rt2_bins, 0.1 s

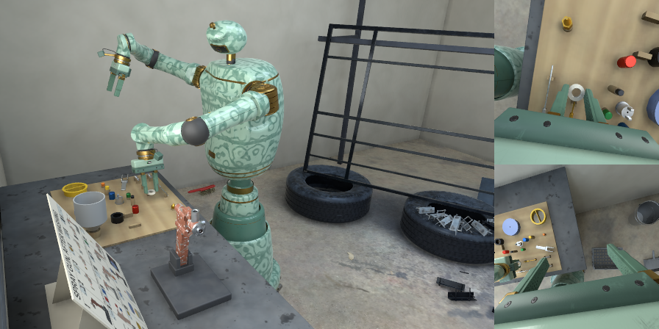R 469 -305 354, 35 0 -94, -1 -100 0, 110. L 455 81 49, 1 25 -97, 100 -1 0, 29. Base. Camera 886 1395 708, -51 -77 -37, -84 54 4

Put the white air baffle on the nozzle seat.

0 128 128 128 128 128 128 0 121 137 140 118 130 134 210 128 128 128
